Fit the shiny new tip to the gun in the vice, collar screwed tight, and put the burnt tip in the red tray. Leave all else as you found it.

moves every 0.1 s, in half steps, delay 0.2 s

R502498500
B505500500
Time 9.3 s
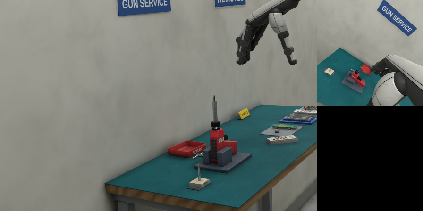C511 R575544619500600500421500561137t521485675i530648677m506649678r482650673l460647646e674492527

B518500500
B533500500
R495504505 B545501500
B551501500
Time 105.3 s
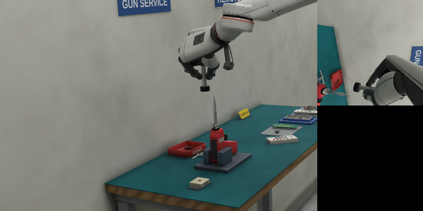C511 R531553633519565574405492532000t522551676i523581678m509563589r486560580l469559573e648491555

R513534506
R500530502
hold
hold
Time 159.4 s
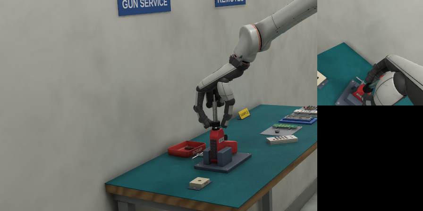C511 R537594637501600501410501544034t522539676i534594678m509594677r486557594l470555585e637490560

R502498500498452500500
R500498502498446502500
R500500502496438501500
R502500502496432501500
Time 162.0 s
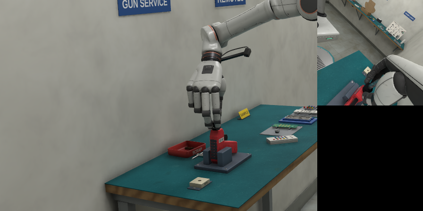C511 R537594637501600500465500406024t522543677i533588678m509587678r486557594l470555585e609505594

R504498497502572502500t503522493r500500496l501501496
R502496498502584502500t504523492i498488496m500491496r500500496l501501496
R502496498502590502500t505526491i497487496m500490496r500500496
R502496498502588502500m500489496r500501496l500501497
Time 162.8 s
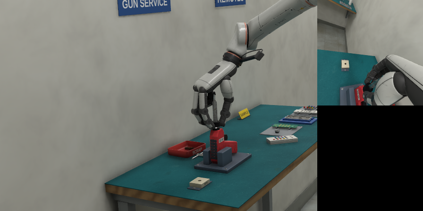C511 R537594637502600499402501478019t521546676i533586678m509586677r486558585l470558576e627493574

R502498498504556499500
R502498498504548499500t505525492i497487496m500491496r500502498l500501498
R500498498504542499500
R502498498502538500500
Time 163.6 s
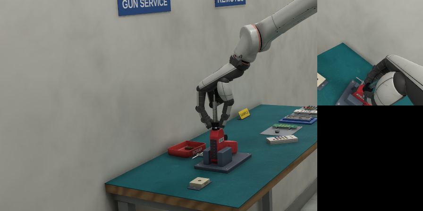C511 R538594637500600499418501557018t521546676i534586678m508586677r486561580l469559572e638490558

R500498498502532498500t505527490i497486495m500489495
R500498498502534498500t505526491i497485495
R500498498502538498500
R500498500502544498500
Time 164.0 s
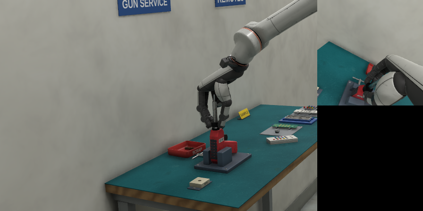C511 R538594637500600499434501575018t520547676i534586678m509586677r486561580l469559572e639490558

R500498500502554500500
R500498500502562500500
R500498500502576498500
R500498500501590496500
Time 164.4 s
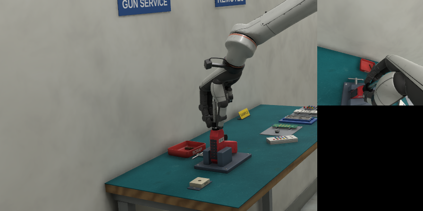C511 R538594637500600499460501592018t521547676i534586678m509586677r486561580l469559572e637490559

R500498502501596496500
R500498502502600498500
R500496502502604498500
R500496502499606496500t505525491i498486495
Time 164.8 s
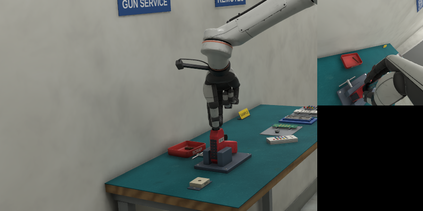C511 R537594637499600500532500595019t521546676i534586678m509586677r486561580l469559572e618494566

R500498502498606498500
R503496504500606498500t506525492m499490496
R502496502500608498500
R502498502498608498500
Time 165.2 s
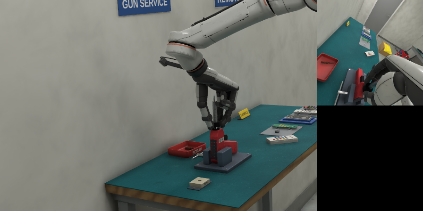C511 R537594637499600501590500543018t521546676i534586678m509586677r486561580l469559572e598504577

R504498501498608500500t507524492i497488496
R504498501498608500500t509523493i497489497m500490496
R504498499498602502500t513521494i497490497m500491496
R502498500498598502500t515520494i497491497
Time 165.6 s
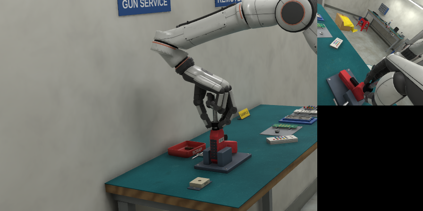C511 R537594637501600501594500465017t515547675i535584677m509586677r486561580l469559572e590514590

R504496501500578500500t517518495m499493497
R504496501498556502500t516517495i497491496m499495498
R502496500499532504500t516517495
R504496501t515518495i497490497
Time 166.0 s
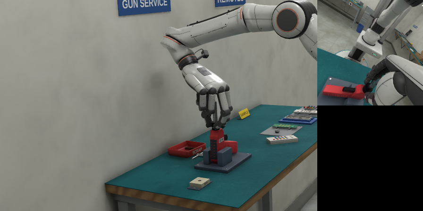C511 R537594637502600501555500416018t516546676i534585678m509585677r486561580l469559572e593516597

Rt515522493i497488496m500493497
Rt514525491i497486495m500492496
Rt505521493i498489496m500493497
Rt501508498i499496499m500497499
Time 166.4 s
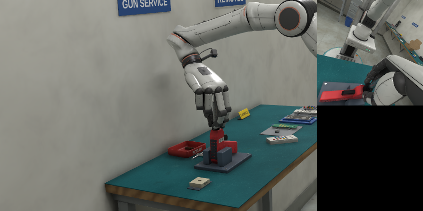C511 R537594637500600500547500412019t525546676i533586678m508585677r486561580l469559572e594515597

R504496499500500500500t499499500i500501500m500501500
R504496499500498500500t499498500i500501500m500501500
R502498500500494500500t500498500i500502500m500502500
R502498500500482500500t500498500i500503500m500502500
R502498500500466500500t500496500i500506500m500505500r500499501l500499501
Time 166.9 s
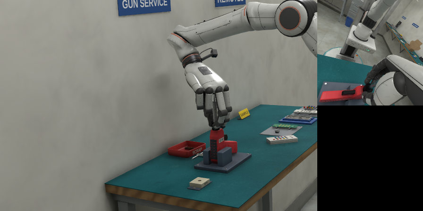C511 R537594637500600500549500413023t523543676i533588678m508587677r486561580l469559572e594515597

R500498498500450500500t499496500m500507500r500497504l500498505
R500500498500438500500t499497500r500495507
R502500498500440498500t498499500m501503501r500498509l501498508
R502500498500448498500m501500501r500499506l501499505
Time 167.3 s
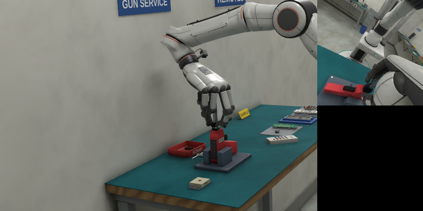C511 R537594637499600500576500435033t523539676i533593678m508594677r486558584l469557576e591516594

R502498498500470498500r500500503l500500504
Rr500500503l500500502
Rl500500502
R502500500500500500500r500500503l501500502
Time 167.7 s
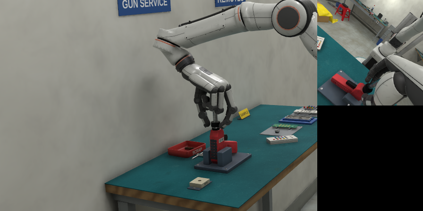C511 R537594637500600499590499456034t521539676i533594678m509594678r486557590l469557581e590515591

Rr500500503l501500502
Rt500501500i500499500m500497500l501499502
Rt500507500i500493500m500492500
Rt500511500i500489500m500489500
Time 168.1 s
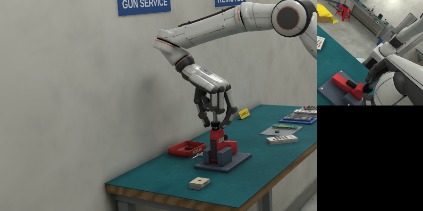C511 R537594637500600499590499456034t521539676i533593678m509594678r486557594l470556584e590515591

Ri500494500m500494500
R502498500502502500500t500498500m500499500
R502500500t501514495i499494497m499492496r500500498l500500498
R502500500500502500500t503531488i497485494m499484492r500500496l501500496
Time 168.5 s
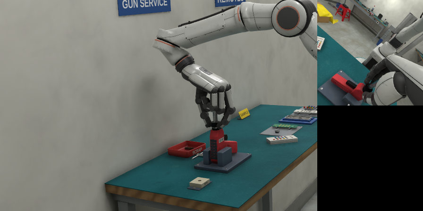C511 R537594637501600500589499455022t521544677i534587678m509587679r486557594l470555585e590515591

R502498500500504502500t505545481i496478492m498478489
R502498500500508502500r500500496l501501496
R504496499500522500500i497479492m499479490r500500496l501501496
R502496500500540500500r500500496
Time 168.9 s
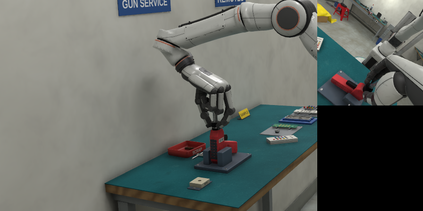C511 R537594637500600500588500452017t520546676i533585677m507584677r486557590l470556581e590515591

R502496500500550502500t508544481r499501496l500501497
R502496500500554502500t509543481r499501496l500501497
R502496498500548502500t511542482i496483494r499501496l500501497
R502496498500538502500t513541483i496484494r500501496l500501497
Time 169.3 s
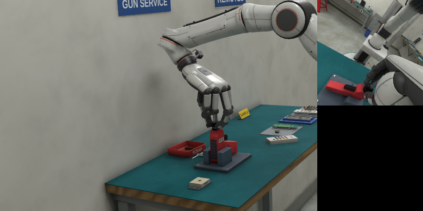C511 R537594637501600500567499425017t515547676i535582677m509586678r486558585l470557576e591516595

R502496498500520502500t515540484i496485494l500501497
Rt517538484m499479490r500502498
R499496496500502502500t518537485i496486494r500502498l500501499
Rt518536486i496487495m499480491
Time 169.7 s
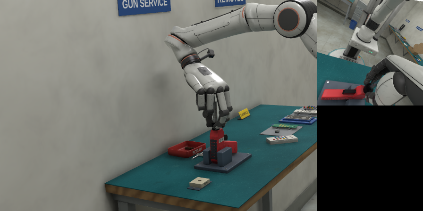C511 R537594637501600500553499415016t513547675i535582677m509586678r486559581l469559573e593516597

Rt518536486m498480491r499502499
Rt515529490i496489496m498484493
Rt506511497i498496498m499494497r499500500
R502496498500500502500t500499500i500500499m501500500r501499500
Rt500499500i500501500m501501500
Rt501498500i500502500m501502500
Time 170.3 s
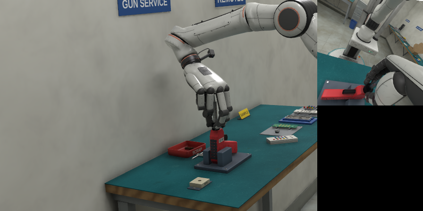C511 R537594637501600500553500415018t513546675i535583677m509587678r486560580l469559572e593516597

R500496500500488500500t501499500i500502500m500502500
R500496500500472500500t502496500i500505500m500505500r500499501l500499501
R502494498500456500500t505490501i500512501m500510500r499498506l501497504
R502492500500444500500t506486501i498519501m500514500r499499505l501496506
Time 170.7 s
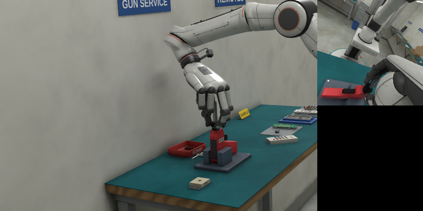C511 R537594637500600500562500421024t514543675i535587677m510590678r487560580l469559573e592516596

R502482500500438500500t505486501i499517501m499514500r499499510l501498507
R502472498500438498500t503491500i499510500r500499507
R502464498502436498500t502495500r500499506l501500503
R502462500502436498500r500500503l501500502
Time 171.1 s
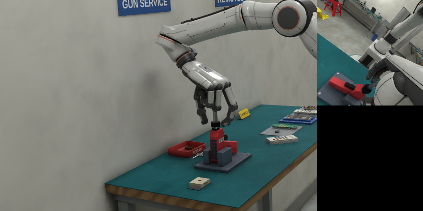C511 R537590637500600500589500455058t520528677i534607678m509606678r486557590l469556580e590514590

R502454500500436498500r500500502l500500502
R502444500500436500500r500500502l500500503
R502436500502438500500
R502428500502438500500
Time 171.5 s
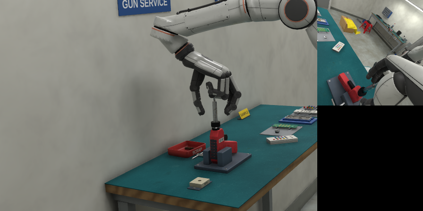C511 R537580637500600499600500502060t521526676i534607678m509607678r486557593l469556583e594508582

R504428497502440498500
R507428495502438498500
R516440488503438495500
R527454478507440491500
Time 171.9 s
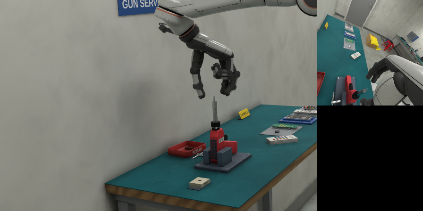C511 R537565637501600500588499548061t521526676i534607678m509607678r486557594l469556584e604500573

R534460469509440491500
R538462467511440492500
R540464468511442494500
R538466469511442494500
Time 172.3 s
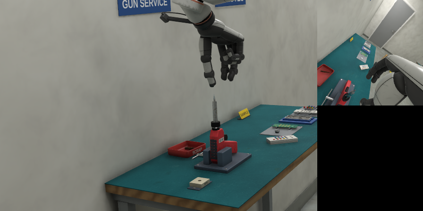C511 R544556631505600507557491582061t521526676i534607678m509607678r486557594l469556584e623492563

R531474474510454497500
R524482481508470497500
R513490492504486499500
R504496499500496500500
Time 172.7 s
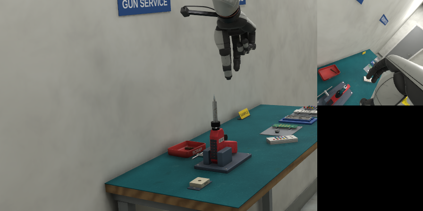C511 R551551626505598517524483595061t521526676i534607678m509607678r486557594l469556584e644490556

hold
hold
hold
hold
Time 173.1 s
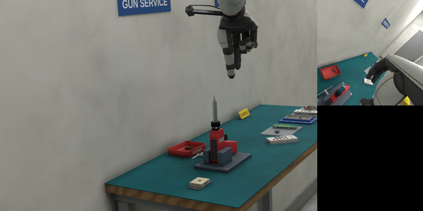C511 R551550626504598517523482596061t521526676i534607678m509607678r486557594l469556584e645490555

hold
hold
hold
hold
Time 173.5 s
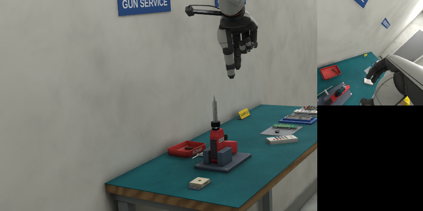C511 R551550626504598517523482596061t521526676i534607678m509607678r486557594l469556584e645490555

hold
hold
hold
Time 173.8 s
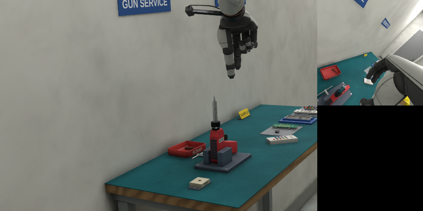C511 R551550626504598517523483596061t521526676i534607678m509607678r486557594l469556584e645490555

hold
hold
hold
hold
R502500502
done
